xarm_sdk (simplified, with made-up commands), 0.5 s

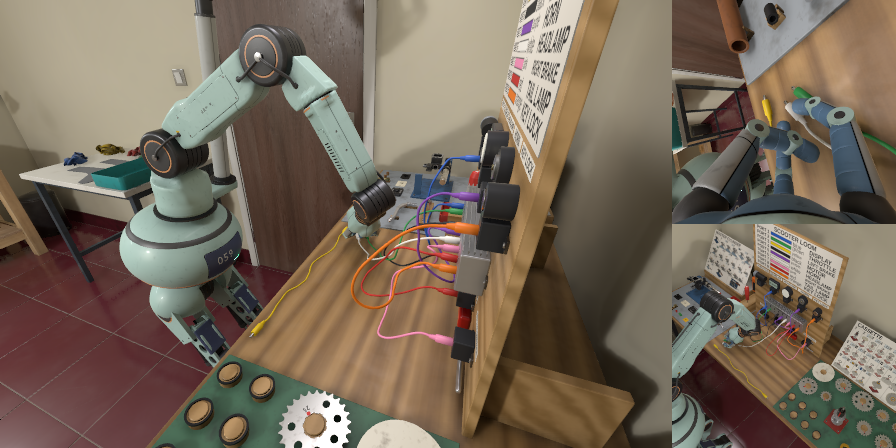R 404 192 857, -35 64 -69, 32 -61 -72, 29, tips 0 29 103, 17 10 147, -17 9 146. Base. Camera 658 -554 1305, -35 80 -48, 92 38 -4
arm.set_servo_cartesian([404.1, 191.9, 856.8, -133.5, 0.5, 28.1])
arm.set_gripper_position(174)
arm.move_thumb(0.0, 28.7, 102.6)
arm.move_index(16.9, 9.7, 146.6)
arm.move_middle(-17.2, 9.3, 146.2)
base.move(0.0, 0.0, 0.0)

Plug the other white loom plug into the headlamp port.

arm.set_servo_cartesian([395.7, 187.5, 848.9, -133.5, 0.4, 31.6])
arm.set_gripper_position(173)
arm.move_thumb(0.0, 28.6, 102.7)
arm.move_index(16.7, 9.8, 146.0)
arm.move_middle(-17.0, 9.2, 146.2)
base.move(0.2, 0.0, 0.0)
